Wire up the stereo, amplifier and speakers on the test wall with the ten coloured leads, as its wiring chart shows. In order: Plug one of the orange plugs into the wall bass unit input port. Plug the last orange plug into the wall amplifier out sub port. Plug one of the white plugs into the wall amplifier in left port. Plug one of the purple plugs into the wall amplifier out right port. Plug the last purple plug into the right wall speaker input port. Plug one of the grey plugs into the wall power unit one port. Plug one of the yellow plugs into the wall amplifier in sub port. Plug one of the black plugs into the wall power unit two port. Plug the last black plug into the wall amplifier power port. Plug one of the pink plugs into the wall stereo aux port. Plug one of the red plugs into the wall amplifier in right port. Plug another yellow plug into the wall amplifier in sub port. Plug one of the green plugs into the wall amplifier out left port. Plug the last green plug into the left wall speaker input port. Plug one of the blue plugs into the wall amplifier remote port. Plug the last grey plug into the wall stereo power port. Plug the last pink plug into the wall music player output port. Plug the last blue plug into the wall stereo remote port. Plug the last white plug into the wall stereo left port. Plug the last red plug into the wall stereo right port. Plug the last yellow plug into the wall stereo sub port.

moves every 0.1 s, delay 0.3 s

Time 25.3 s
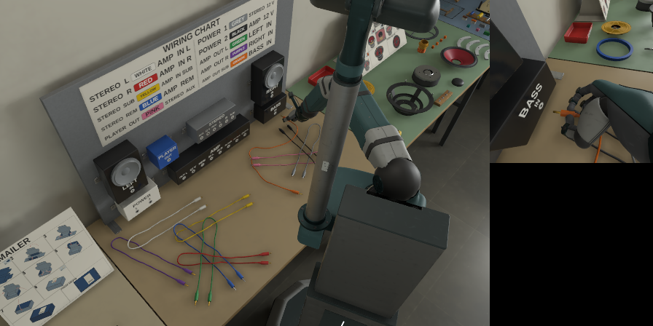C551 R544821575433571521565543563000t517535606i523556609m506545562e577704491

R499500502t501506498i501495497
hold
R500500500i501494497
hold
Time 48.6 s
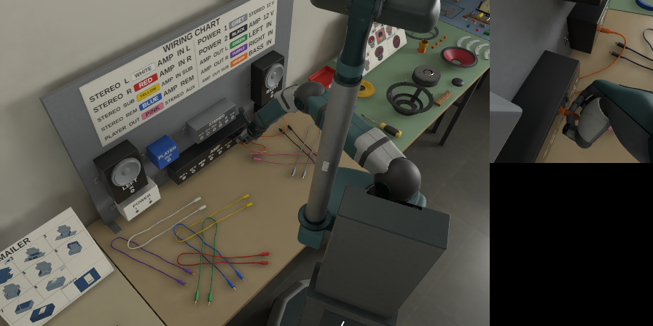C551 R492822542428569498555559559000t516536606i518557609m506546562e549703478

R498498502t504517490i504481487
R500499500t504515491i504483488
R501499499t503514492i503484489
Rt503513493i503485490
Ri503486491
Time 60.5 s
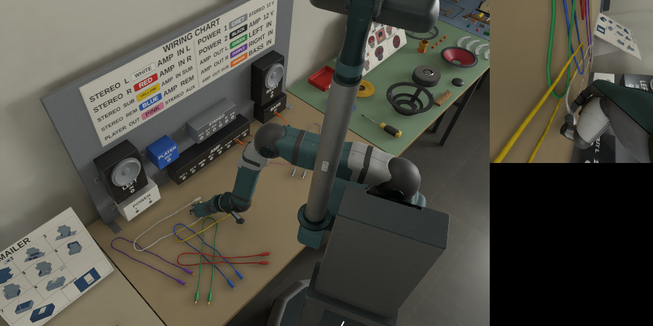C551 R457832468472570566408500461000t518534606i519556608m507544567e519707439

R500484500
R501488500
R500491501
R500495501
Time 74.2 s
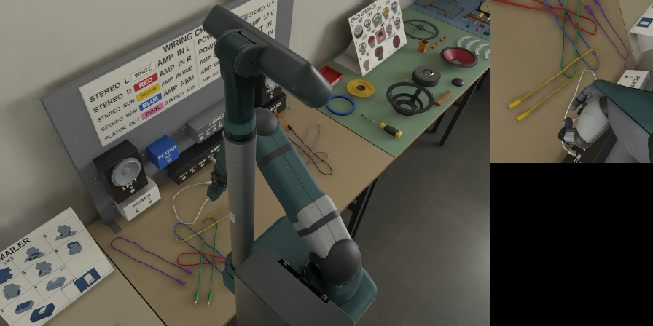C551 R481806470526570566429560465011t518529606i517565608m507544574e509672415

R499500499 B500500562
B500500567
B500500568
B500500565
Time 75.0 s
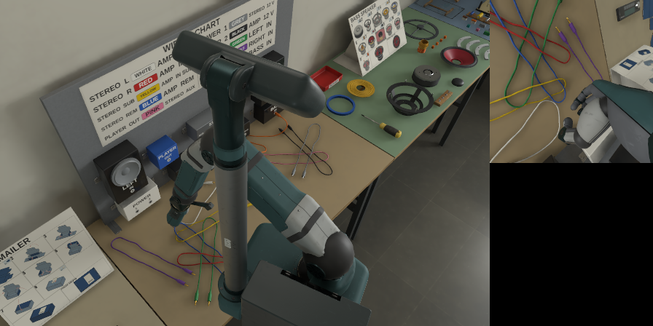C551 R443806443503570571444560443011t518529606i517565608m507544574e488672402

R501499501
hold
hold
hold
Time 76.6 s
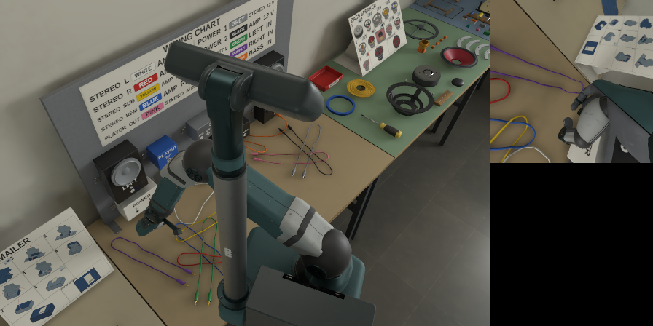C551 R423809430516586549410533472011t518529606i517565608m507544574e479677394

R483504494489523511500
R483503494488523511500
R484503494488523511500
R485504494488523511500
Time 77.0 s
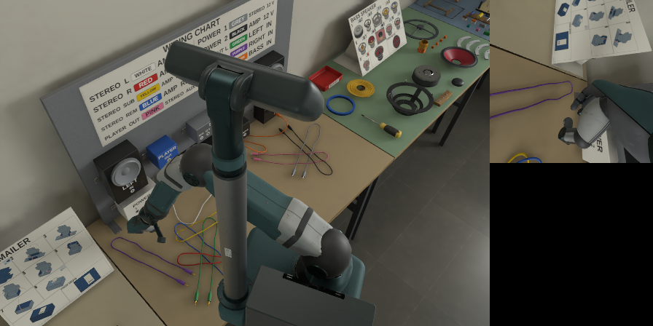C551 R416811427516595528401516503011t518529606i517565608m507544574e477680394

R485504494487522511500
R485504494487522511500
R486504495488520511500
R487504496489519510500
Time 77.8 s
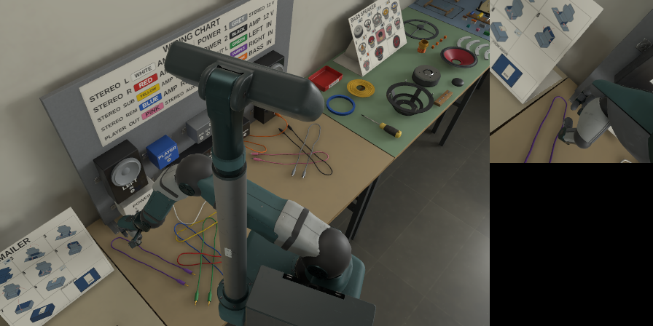C551 R401815421490599487421500562011t518529606i517565608m507544574e473688393

R486516515
R489513512500501500500
R492509509
R495505506
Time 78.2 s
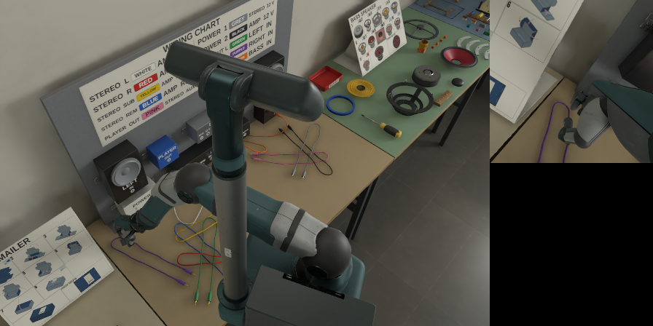C551 R394821425482597482429500571011t518529606i517565608m507544574e471697394

R498502504
R500502502
hold
R500500500
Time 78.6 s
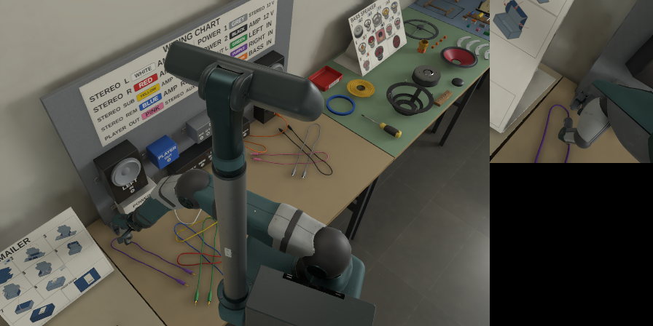C551 R390825429482597482430501571011t518529606i517565608m507544574e471705395

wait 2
R493504503
R486509506
R482512507
R482513507500500501500
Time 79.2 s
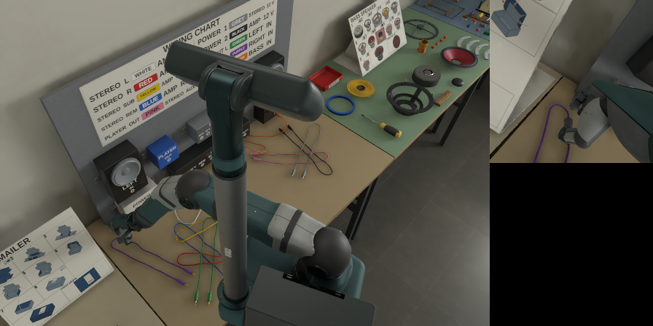C551 R390825429482597482430500571011t518529606i517565608m507544574e471706396

R488513505
R495514502
R498512501
R500509500t500504500i501494500
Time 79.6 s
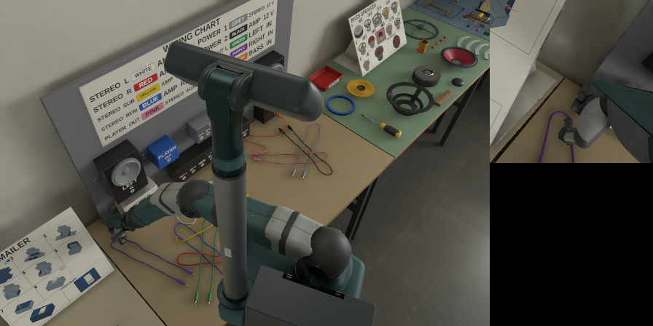C551 R383830432482597482430501571011t518529606i517565608m507544574e471717395

R501505500
R501502500t500504500i501495500
Ri501495500
Ri500495500
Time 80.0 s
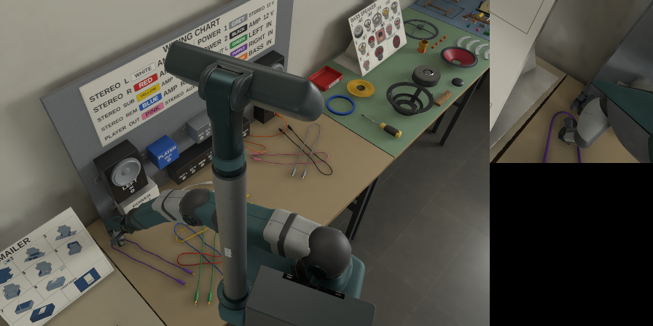C551 R381835432482597482430500571009t518529606i518564608m507544574e471724395

Rt499502500i500495500
Rt499503500i500495500
Rt500504500
Ri501496500
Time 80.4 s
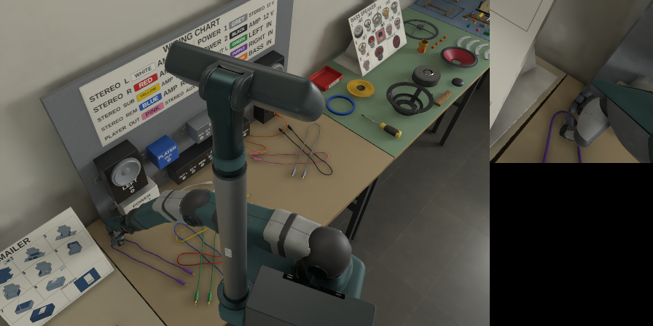C551 R382835432482597482430500571002t518533606i519557608m507544574e471725395

Rt500503500i501496499
Rt500503501i501496499
Rt500501501i500499500
Rt500502499i500497498
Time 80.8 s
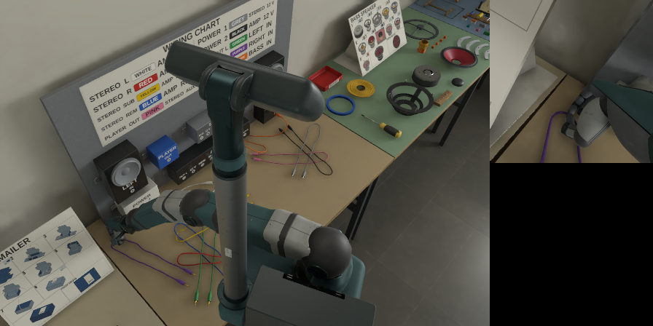C551 R382835432481597482430500571000t518537606i519551608m507544574e471725395

Rt500504498i500495497m500500497
R500501500t500506497i501493496
R499496500m500500497
R498489501m500500497
R499479499500501501500m500500497
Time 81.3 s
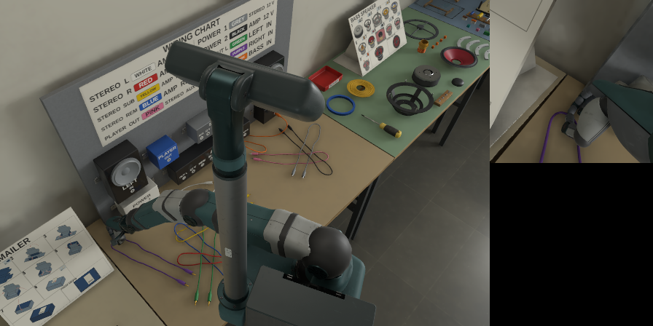C551 R382835432481597482430500571000t518537606i519551608m507544573e471725395

R502473495499501502500t500504498i501496497m500500497
R506466491499502504500m500500497
R509460487499503505500m500500497
R511454484498503506500
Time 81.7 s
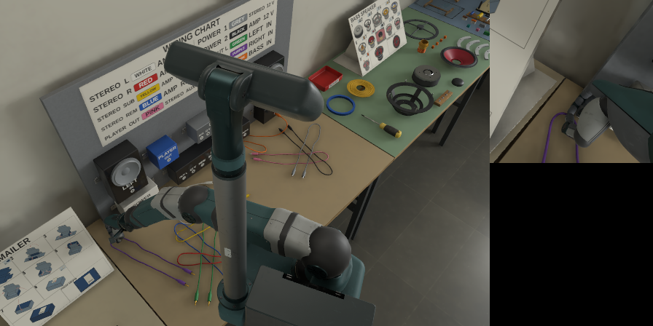C551 R381830432481596482430500572000t518537606i519550608m507544569e471720395

R512450483498504506500t500505498i501495497m500501498
R512447484497504505500t500506497i501494496m500501498
R510445487495505504500
R506444493492507500500t500507496i501493495m500500498
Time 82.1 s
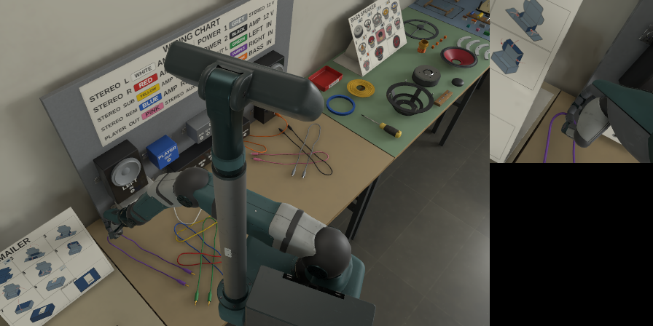C551 R384813427472594481433495574000t518537606i519551608m507544566e471698394

R502444499488509496500
R499443504486511492500
R497442508486512490500
R496443510486513489500i497495496
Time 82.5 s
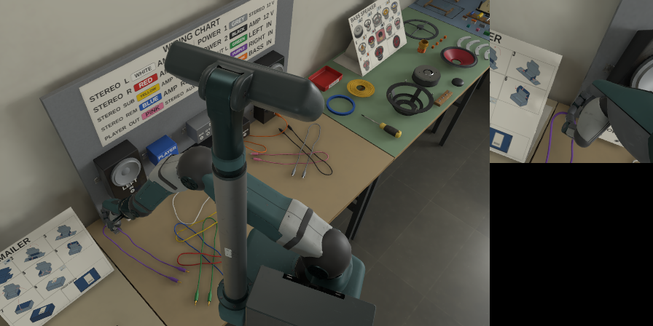C551 R388789422465591477440497580000t518537606i520551608m507545563e477676390

R496442510486513489500
R497442510487514489500
R500444510487514488500i497494496
R510447510488516488500
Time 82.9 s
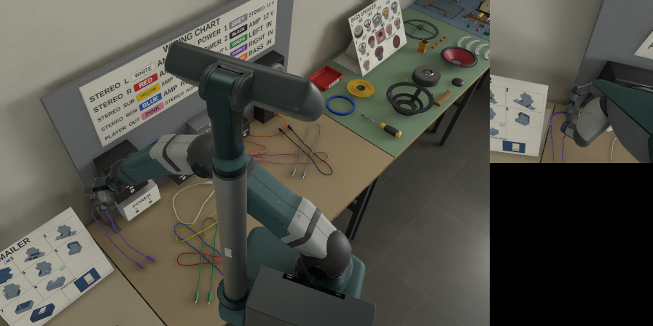C551 R388765425471589464456521587000t519537606i524550608m507545562e484664388

R524455511489517489500
R540472510492516492500
R552489508494514495500
R558498507495514496500
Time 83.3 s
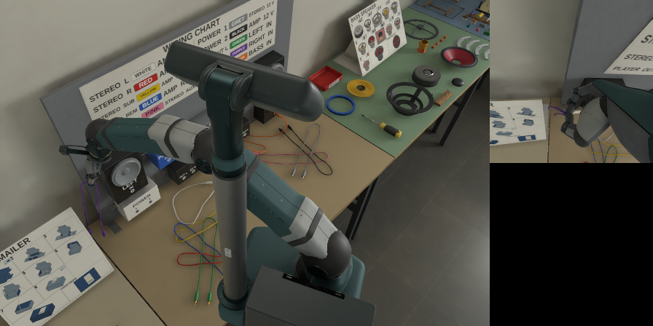C551 R389741428476585453481544588000t519537606i523550608m507545562e486661388

R559501508496514496500
R560502508496514496500
R559502508496514496500
R559502508496515496500
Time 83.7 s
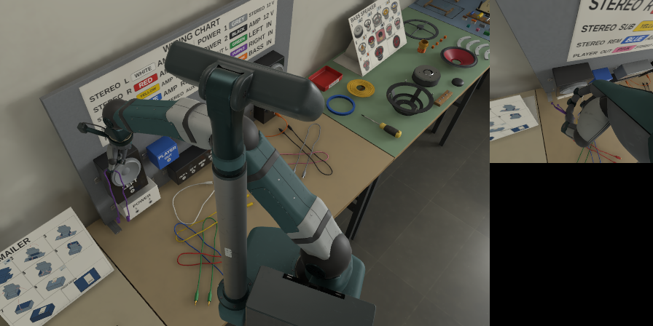C551 R409733432472582451506553585000t519537606i523550608m507545562e498650387

R560502508496516497500
R560502508496516497500
R560502508496517497500
R559502507496517497500
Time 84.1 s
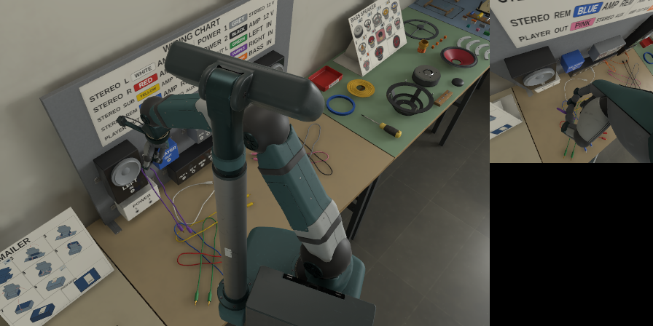C551 R434734434465581453526557578000t518537606i523550608m507545562e512640385

R556502507496517497500
R551502506496517497500
R547502506496516497500
R542502505497514498500
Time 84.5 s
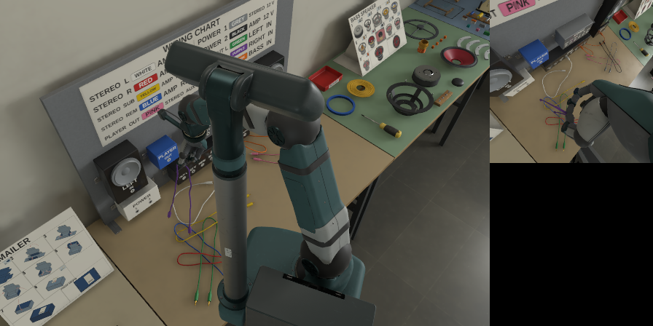C551 R459735437456580459547559566000t518537606i523550608m507545562e525634381

R536502504497512498500
R530501504498510499500
R525501503498509499500
R519500502498507499500t500506497i498495496
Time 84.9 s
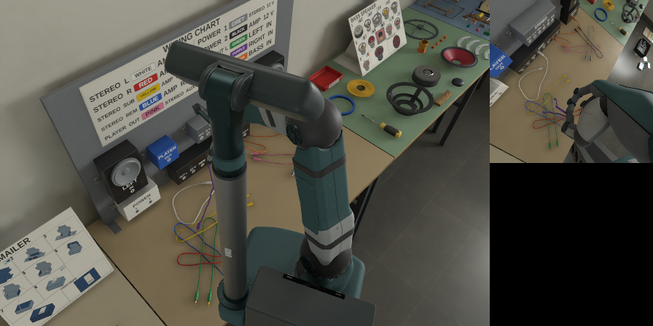C551 R479736440450580467563560550000t518537606i523550608m507545562e533631377

R513500502499505499500i498495497
R507500501t500503499i498497498m500500501
R502500500500501500500m500500502
hold
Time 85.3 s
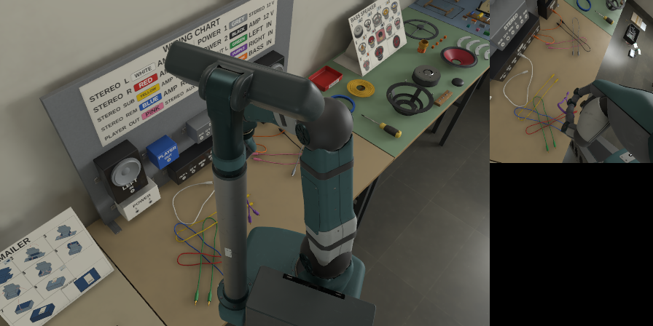C551 R491736441447580471570560539000t518537606i522550608m507545562e536630376

Rm500500502
Rt501504498
R501503500
R503510502
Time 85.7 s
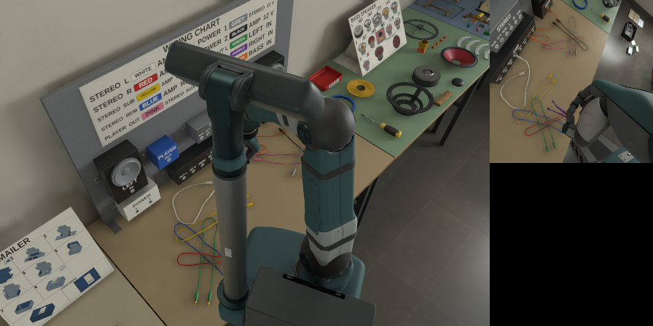C551 R492736441446580473571560537000t517537607i520550608m507545564e537630376

R506518503
R508526505
R510532506m500499501
R513538507i500496497
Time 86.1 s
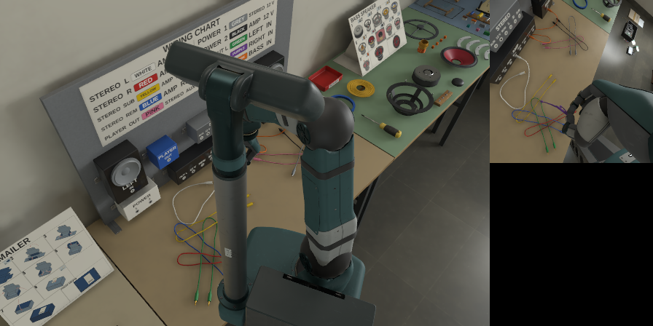C551 R493738442446580473571560537000t517537606i520550608m507545565e537630377

R517540510502500501500t501505498i500495497m500500499
R524536515506499502500i501494496
R531532518508499503500t502506497m500501498
R535529520510498502500t502507496i502493495m500501498
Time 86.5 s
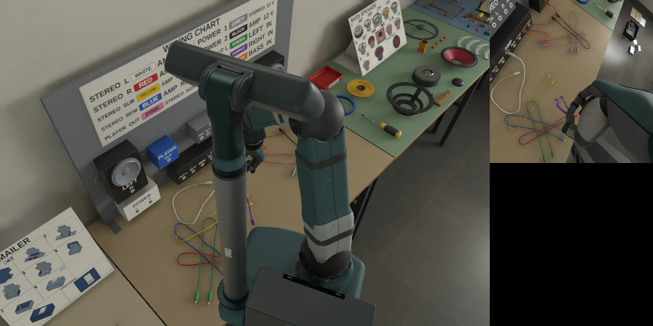C551 R497752444447580472571560537000t517537606i520551608m507544566e534633385

R536528520512498502500
R536528521513499501500
R535529520514500500500
R535531519515500500500
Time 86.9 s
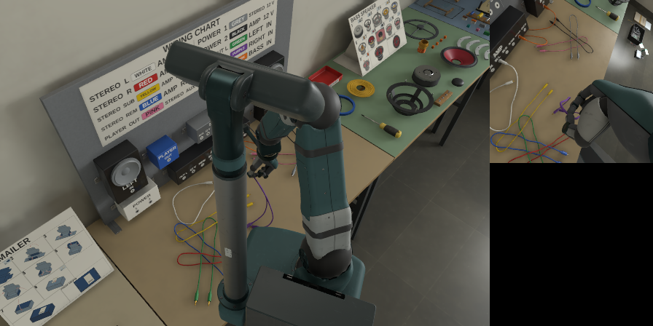C551 R509767452445581479568558544000t517537606i519550608m507545564e535638396

R535532519516501499500
R535532519516502498500
R534533519516502498500
R533534518517503497500
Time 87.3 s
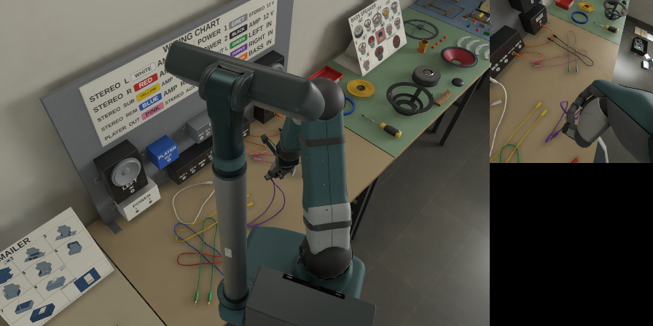C551 R523780461444583495567549556000t517537606i519550608m507545563e540644407

R532535517517504497500
R532536517517505497500
R531537517517505497500
R530537517517505497500
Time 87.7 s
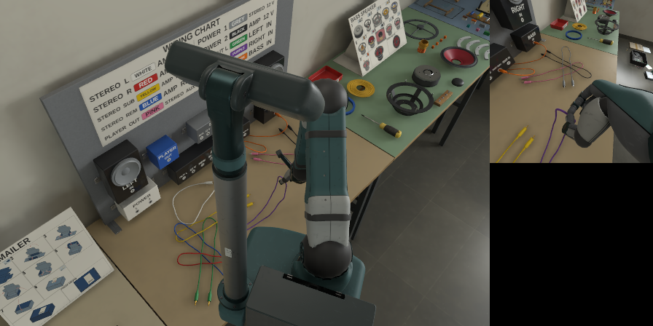C551 R537795470447583515570533564000t517537606i519550608m507545563e546657422

R530536516515506498500
R529534515512506498500
R527530514510506498500
R525526513508505499500
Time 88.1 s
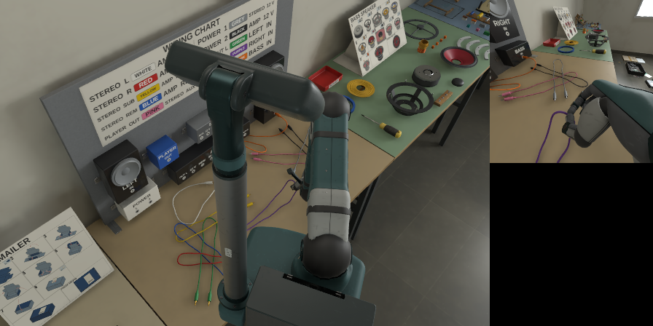C551 R549811478452579538575514565000t517537606i519550608m507545563e554679435

R521523512506504499500
R516520509504503499500
R510517504503502500500t501507497
R503513500t501506497i501494496
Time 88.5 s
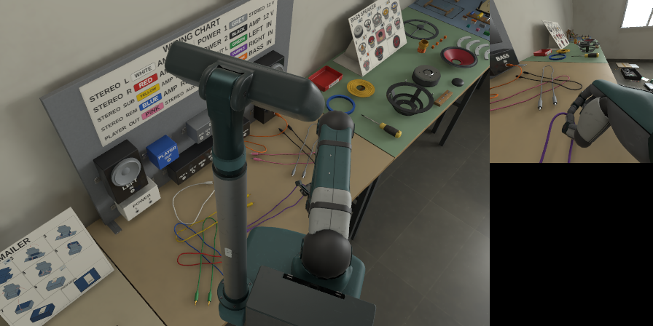C551 R560824485457573553580503560000t517537606i519550608m507545563e562699440

R498509498t501505498i501495497
Rt501500499i500503498m500499503
R500501499t500492501i498513500m500499504
Rt500487501i498519500m499499509
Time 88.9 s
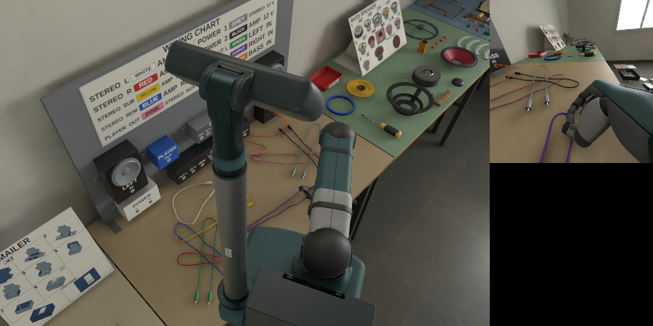C551 R564832487459571558582500557000t517537606i519550608m507545563e564709441

Rm499499508
Rt500492501
Rt500497499m500500503
hold
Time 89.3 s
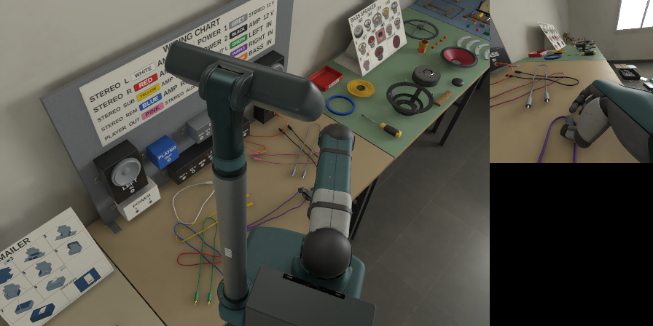C551 R564833487459571558582500558007t517531607i518562608m507544568e564710441

hold
R500498500
R500494500
R500488500
R500482500
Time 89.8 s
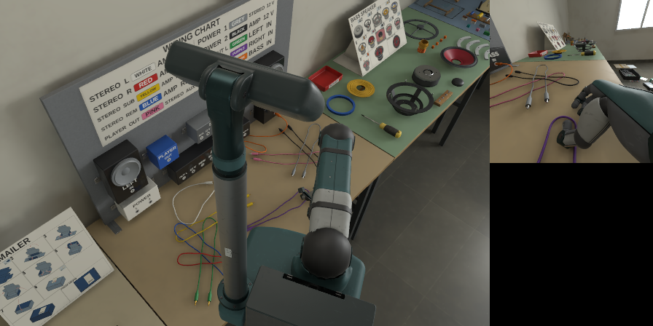C551 R564833487459571558582500558018t517524606i517570608m506544574e564710441

R500474500
R499472500
R499483500
hold
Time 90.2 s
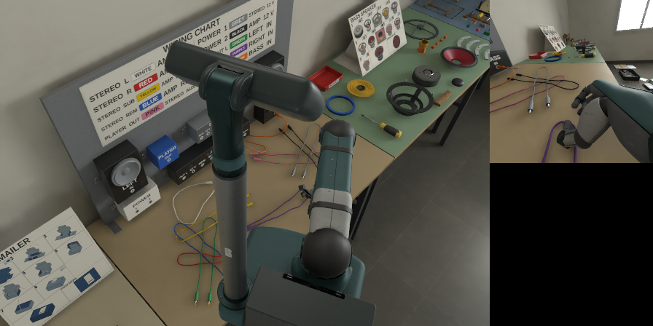C551 R564828487459571558582500558018t517524606i517570608m506544574e564705440

hold
hold
R496498498499496496500t500505500i500495500
R493497496497493492500
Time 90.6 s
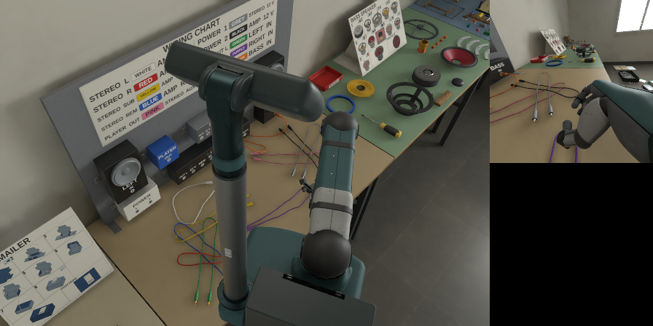C551 R564820487459571558582500558018t517524606i517570608m506544574e564697439

R491496495495491490500
R489495494495489488500t500500499i500498499
R486495493494486486500t500501500i500499500
R483494492493484485500t500499500i500498499
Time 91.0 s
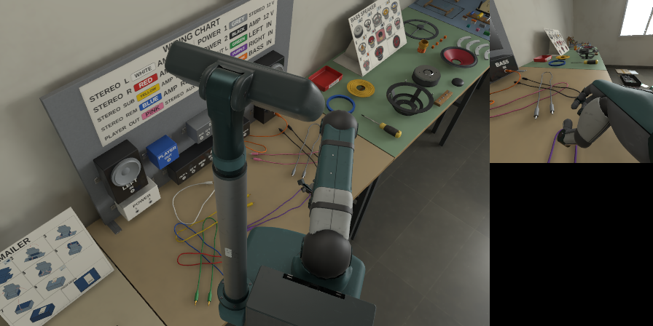C551 R562820486460574554578497562013t517527606i517566608m506544574e563696439

R482494491493482484500t500501501i500499500
R482494491494481483500i500501500
R481494491494480483500i500501500
R481493491494480483500
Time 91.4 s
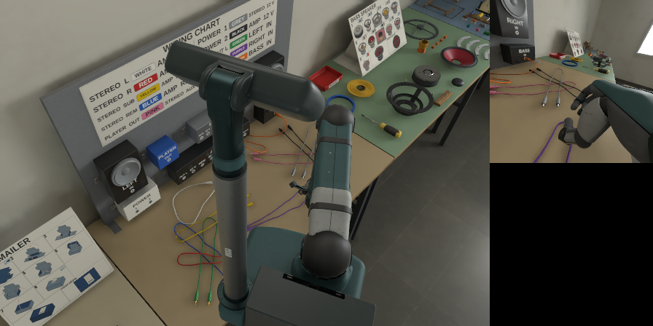C551 R557818482467586539563489577011t517528606i517565608m506544574e559690438

R481494490494480484500
R481495490494479484500
R481495490495479484500
R481494491496479485500
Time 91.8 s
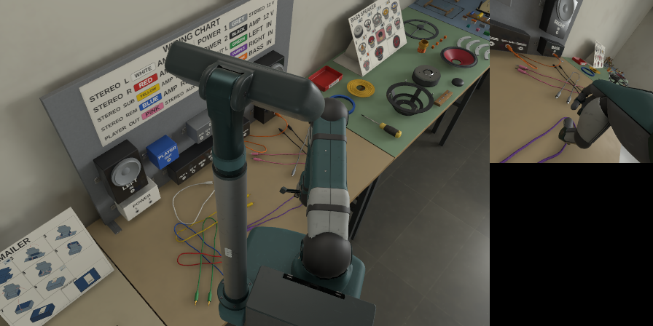C551 R550816477483596523533484593010t517529607i518565608m506544574e553683437

R481495490496479485500
R482495490496479485500
R483496491496480487500
R484497491497482488500
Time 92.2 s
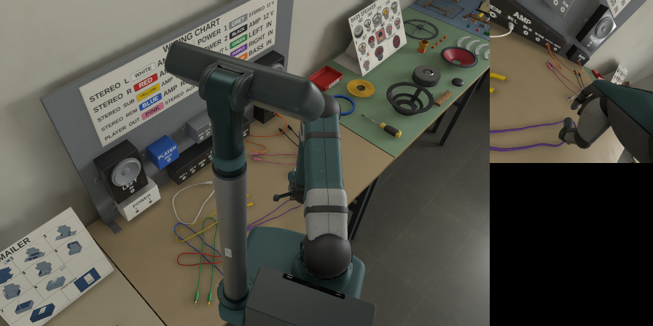C551 R543814473501599513498487599010t517529607i518565608m506544574e547677435

R485502490498483490500
R485507491498485492500
R486515492499490495500
R488522493500494498500
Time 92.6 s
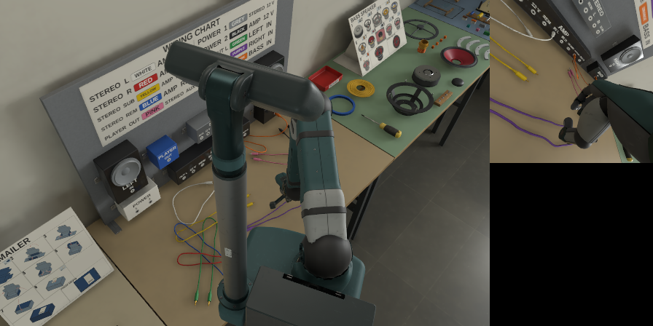C551 R537812468518598511467496594010t517529607i518565608m506544574e541673432

R490522494500497500500
R493518495500498500500
R495512496
R496508497
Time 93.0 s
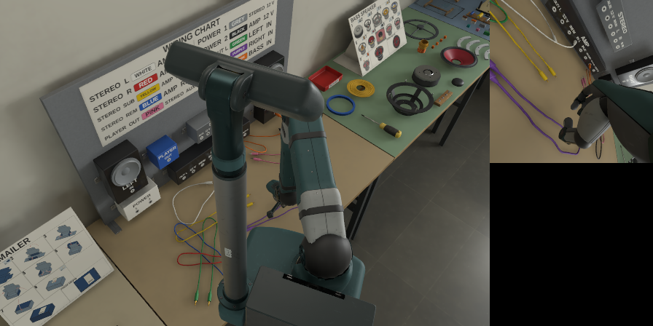C551 R531818465525596513451501587010t517529607i518565608m506544574e535678434

R497504498
R499502499500500500500
hold
hold
